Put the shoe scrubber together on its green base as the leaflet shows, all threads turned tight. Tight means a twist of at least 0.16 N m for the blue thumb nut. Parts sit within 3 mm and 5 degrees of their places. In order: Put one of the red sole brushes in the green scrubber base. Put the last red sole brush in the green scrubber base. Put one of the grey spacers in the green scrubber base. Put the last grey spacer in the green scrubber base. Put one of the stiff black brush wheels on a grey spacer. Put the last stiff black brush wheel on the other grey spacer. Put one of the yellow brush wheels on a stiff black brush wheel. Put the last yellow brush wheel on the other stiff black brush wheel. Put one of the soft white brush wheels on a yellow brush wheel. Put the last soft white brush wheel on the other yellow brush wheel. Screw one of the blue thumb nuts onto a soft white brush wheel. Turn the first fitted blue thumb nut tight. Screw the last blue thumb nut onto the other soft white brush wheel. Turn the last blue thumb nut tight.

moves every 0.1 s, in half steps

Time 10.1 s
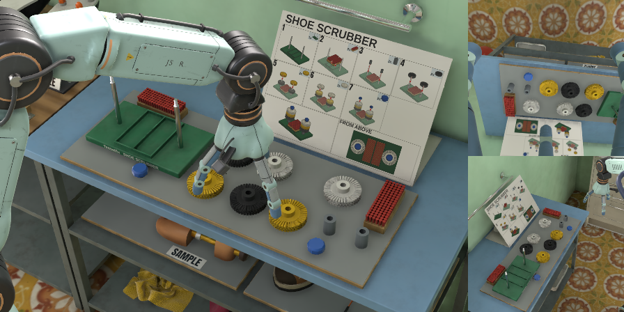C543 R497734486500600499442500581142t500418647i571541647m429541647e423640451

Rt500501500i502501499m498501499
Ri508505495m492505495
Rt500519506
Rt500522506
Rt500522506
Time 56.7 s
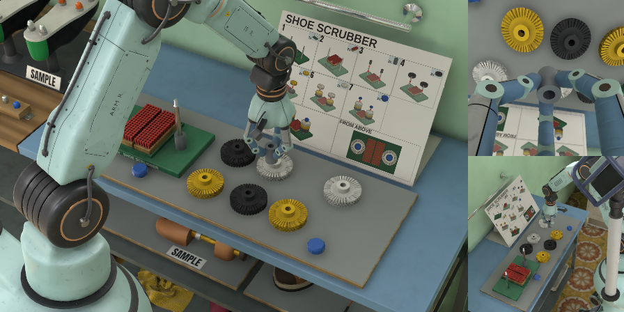C543 R511776554500600500437500578020t500485646i517510646m482510646e462652513

R417470559500506502500
R419470559500504502500
R419470559500504502500
R419472559500506502500
R419470561500506502500
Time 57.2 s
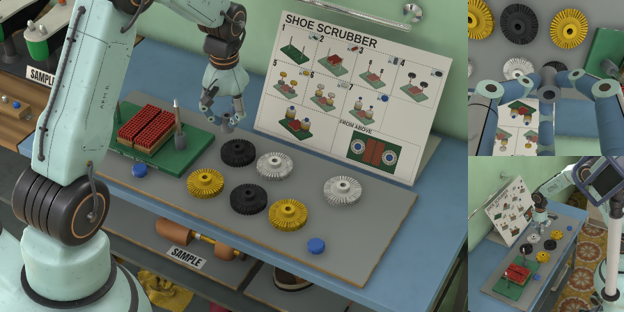C543 R486767572500600499442501581020t500485646i517510646m482510646e450648515

R417468561502506502500
R417470559502506502500
R417470559500506502500
R419470559500506502500
R419470559500506502500
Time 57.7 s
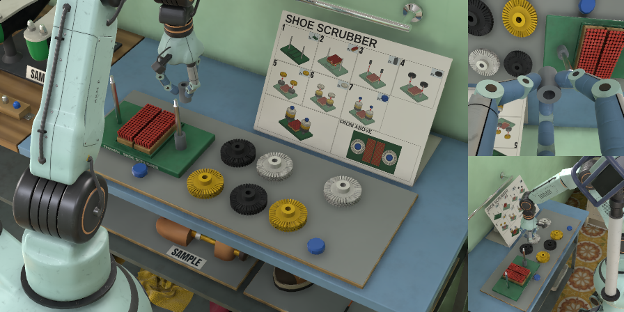C543 R463759589500600500447500585020t500485646i517510646m482510646e441647519

R417470561
R419470561500504502500
R419470559500506502500
R417474561
R417478561502504500500
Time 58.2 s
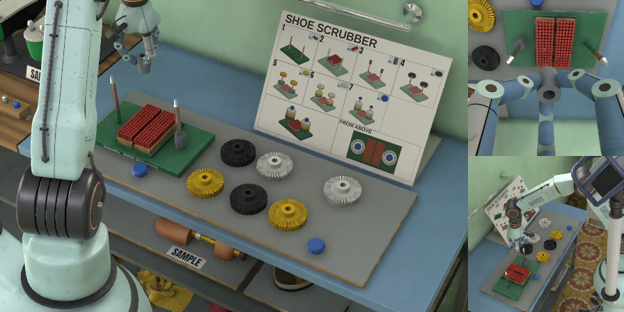C543 R440751606500600499450501587020t500485646i517510646m482510646e433651527

R417486561
R419500559500502502500
R432522550
R451538536
R474538520i490496496m512493494
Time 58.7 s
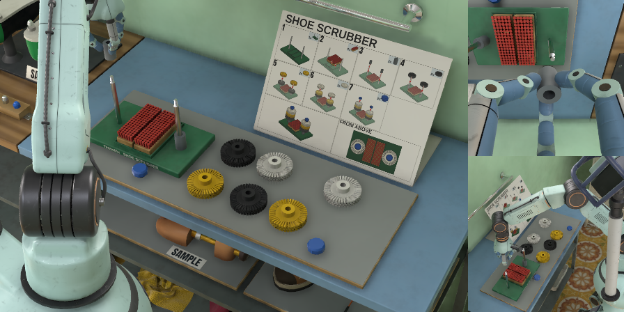C543 R420753620500600499452501588020t500485646i517510646m482510646e425660538

R491530509
R498518502
hold
hold
hold
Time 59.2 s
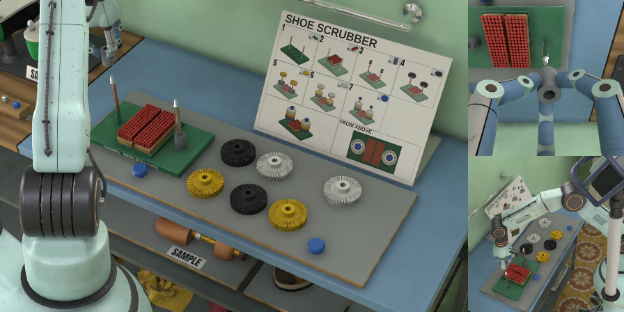C543 R419758621500600500452500588020t500486646i517511646m482510646e425661540

R502502496510502499500
R503508492516502501500
R503520492510500501500
R502530498504500500500
R500536502
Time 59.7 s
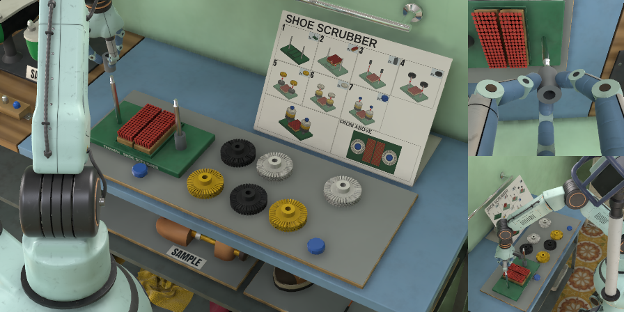C543 R419763621500600508453493588020t500486646i517511646m482510646e426659538

R498534500
R500534498
R500534500
R500536502
R500536500t499507497i490494495m512494494
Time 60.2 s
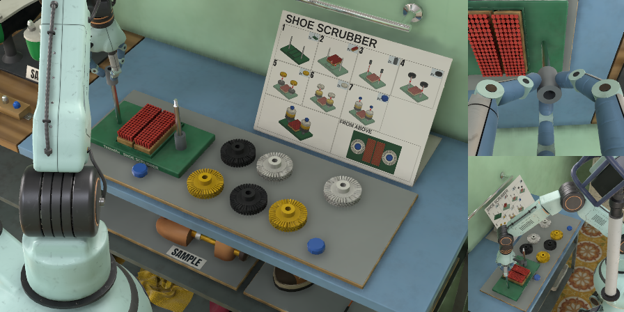C543 R419773621500600507453493588020t500486646i517511646m482510646e425662541

R500524500
hold
hold
hold
R498502498499500486500
R496508498498500474500
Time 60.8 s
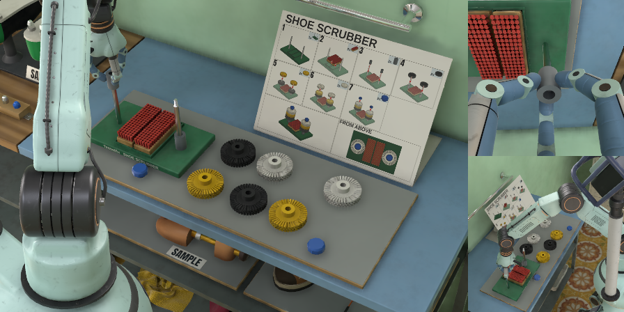C543 R419775620504600507453495588020t500485646i517510646m483510646e424664543

R496520500500500482500
R498534502501500492500
R498546502499500484500
R494554501497500470500
R492558501499500462500t499505498i494498498m509495496
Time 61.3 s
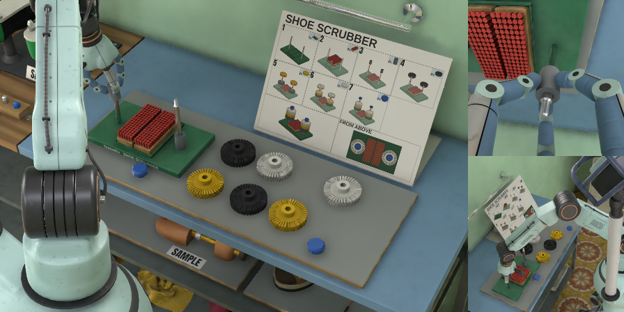C543 R418784620523597506452506588020t500485646i516510645m482510646e418670548

R494558501501500464500t499505498m511495495
R494556501499500468500t499507497i494498499m513495494
R496554500500500472500t499507497i493497498m514494493
R496550500500500480500t499507497
R498540500499500490500t499508496i490495496
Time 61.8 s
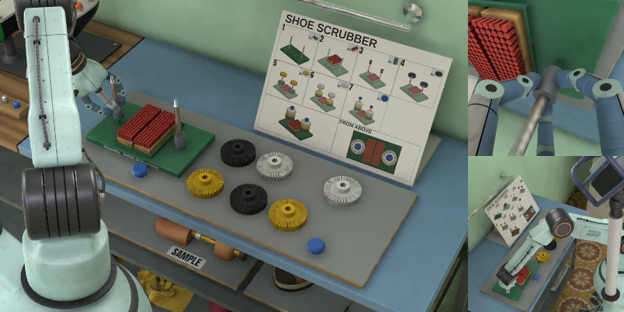C543 R418799621548587506456518588022t500485647i518511646m481510647e408684556

R500528500500500496500t499508496m515494493
R500520500t499508496m515495493
Rt499507497i491495497m514496494
R500506500t499508497m515495493
Rt499508497m516495493
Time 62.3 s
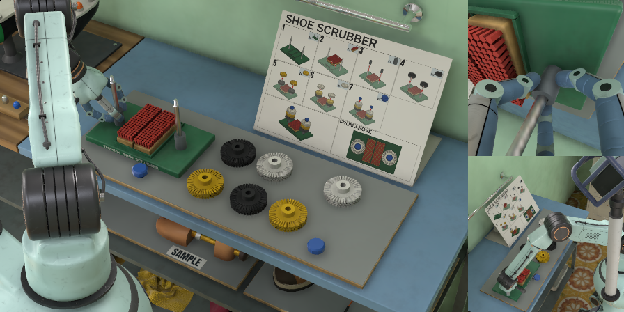C543 R418803620549587506456519588023t500484647i518511646m481510647e407687557

Rt499508496i490495496
Rt499506497i492496497m512496495
R500500500t500502499i497499499m504499498
R500498500t500499500i501501500m499500500
R500486500t500497500i503502500m497501500
R500470500t500495500i505503500m496502500
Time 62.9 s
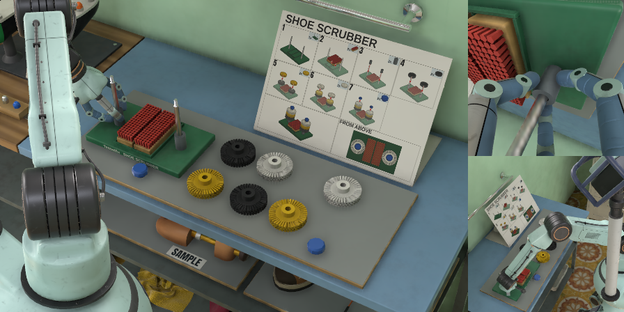C543 R418803620550587506456519588025t500483647i519511646m480511647e407687557

R500444500500500502500t500482499i513507500m488507499
R500420500499500508500t500485500i509505501m492506500
R502412500498500518500t500490500i505502500m496504500
R504416500496500528500t500498500
R504420500497500534500m501500500
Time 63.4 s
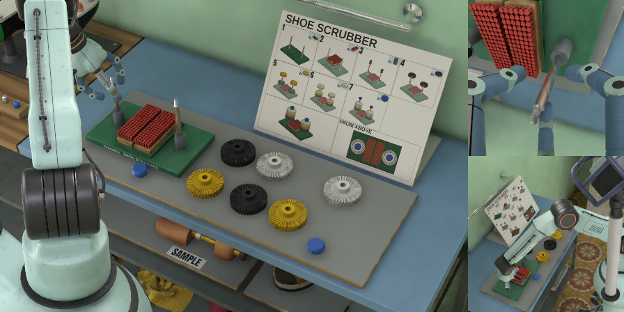C543 R418783620538592505454515587050t500467647i529516647m471517647e413672549

R504422500495500537500
R506424499495500537500
R512424499495500535500
R529430491497500530500
R551440484498500524500
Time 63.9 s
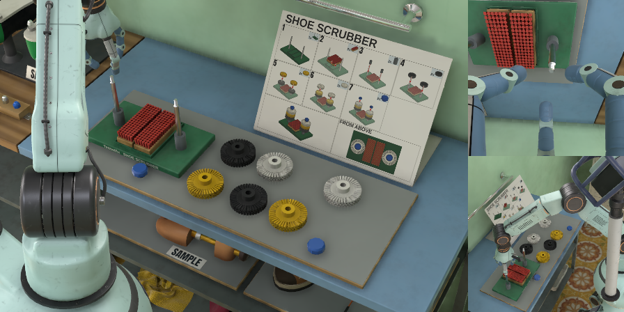C543 R419764620509600501451503587049t500467647i528516646m472516647e424661540

R574458474497500514500
R591480466
R599500463
R599512463
R599520465
